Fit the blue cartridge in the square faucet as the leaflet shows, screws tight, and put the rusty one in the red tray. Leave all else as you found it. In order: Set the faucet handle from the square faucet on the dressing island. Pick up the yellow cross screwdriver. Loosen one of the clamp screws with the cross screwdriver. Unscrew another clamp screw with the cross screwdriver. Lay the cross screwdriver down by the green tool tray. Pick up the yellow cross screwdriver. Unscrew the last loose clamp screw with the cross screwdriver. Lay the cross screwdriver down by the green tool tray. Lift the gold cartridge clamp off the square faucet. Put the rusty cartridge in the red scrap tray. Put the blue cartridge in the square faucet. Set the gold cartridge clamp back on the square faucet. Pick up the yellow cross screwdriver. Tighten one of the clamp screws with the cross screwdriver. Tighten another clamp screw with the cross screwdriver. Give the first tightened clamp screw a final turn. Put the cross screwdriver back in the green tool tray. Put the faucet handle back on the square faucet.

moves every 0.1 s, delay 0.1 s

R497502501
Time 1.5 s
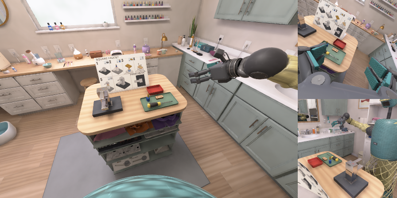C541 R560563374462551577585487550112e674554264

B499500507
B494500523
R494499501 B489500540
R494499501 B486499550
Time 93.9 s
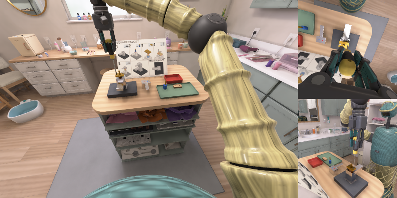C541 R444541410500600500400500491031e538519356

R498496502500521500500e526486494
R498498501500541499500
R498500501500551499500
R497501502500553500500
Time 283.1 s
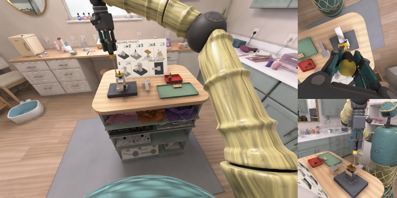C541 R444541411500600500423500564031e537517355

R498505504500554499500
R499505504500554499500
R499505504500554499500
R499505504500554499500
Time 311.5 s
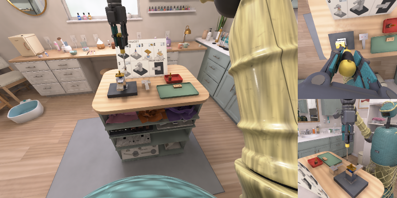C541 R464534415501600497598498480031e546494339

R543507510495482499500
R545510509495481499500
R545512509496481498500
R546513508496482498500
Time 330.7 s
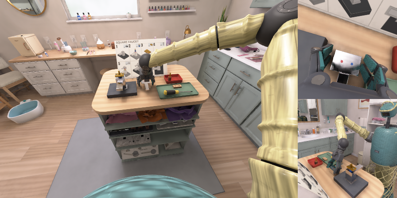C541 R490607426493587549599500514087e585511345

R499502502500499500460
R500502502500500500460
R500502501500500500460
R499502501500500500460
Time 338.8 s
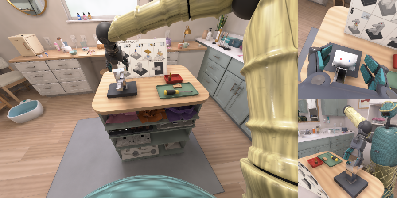C541 R451566410493586550599500514091e556492336

R522466470
R524470465
R525472464
R525474465
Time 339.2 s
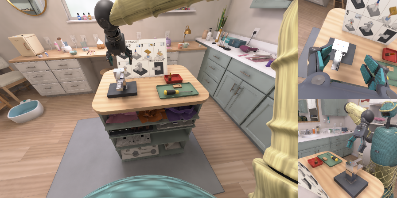C541 R462552396492586550599501514091e569483325

R524476467
R518481474
R511488484
R504496494
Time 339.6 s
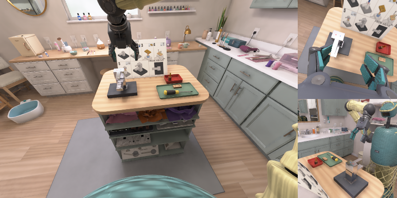C541 R470543384492586550599501514091e579479317

R500500500
hold
hold
hold
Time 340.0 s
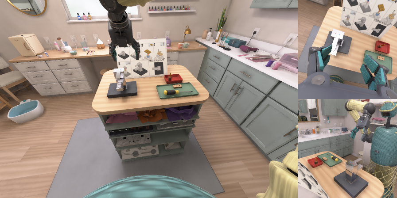C541 R471543383493586550599500514091e580478316

hold
hold
hold
hold
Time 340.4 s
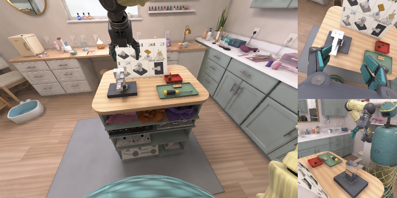C541 R471543383493587550599500514091e579478316

done
